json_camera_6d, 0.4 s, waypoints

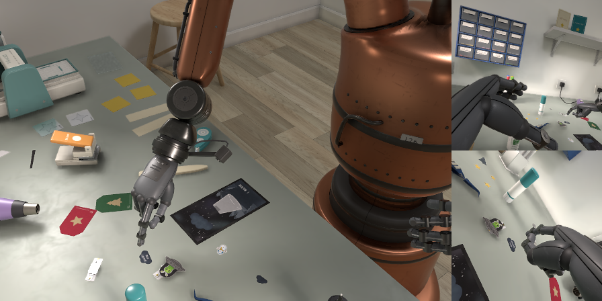R -123 125 806, -9 85 52, -52 40 -75, 0, tips 28 66 79, 25 92 102, 5 34 53, -8 31 49. L 268 85 614, -82 -4 57, 57 -18 80, 81, tips 13 10 103, 18 -89 104, 3 -89 105, -11 -90 102. Camera 643, 0 -78 -63
{"right": {"position": [-0.123, 0.125, 0.806], "rotation": [0.848, 0.338, -0.408, -0.522, 0.403, -0.752], "gripper": 0.000, "thumb": [0.028, 0.066, 0.079], "index": [0.025, 0.092, 0.102], "middle": [0.005, 0.034, 0.053], "ring": [-0.008, 0.031, 0.049]}, "left": {"position": [0.268, 0.085, 0.614], "rotation": [-0.076, -0.983, -0.170, 0.569, -0.182, 0.801], "gripper": 0.081, "thumb": [0.013, 0.010, 0.103], "index": [0.018, -0.089, 0.104], "middle": [0.003, -0.089, 0.105], "ring": [-0.011, -0.090, 0.102]}}

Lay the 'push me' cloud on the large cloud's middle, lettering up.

{"right": {"position": [-0.124, 0.127, 0.807], "rotation": [0.848, 0.339, -0.407, -0.522, 0.404, -0.751], "gripper": 0.000, "thumb": [0.028, 0.066, 0.079], "index": [0.024, 0.093, 0.101], "middle": [0.005, 0.034, 0.053], "ring": [-0.009, 0.031, 0.049]}, "left": {"position": [0.268, 0.085, 0.614], "rotation": [-0.075, -0.983, -0.170, 0.569, -0.182, 0.802], "gripper": 0.081, "thumb": [0.013, 0.010, 0.103], "index": [0.018, -0.089, 0.104], "middle": [0.003, -0.089, 0.105], "ring": [-0.011, -0.090, 0.102]}}
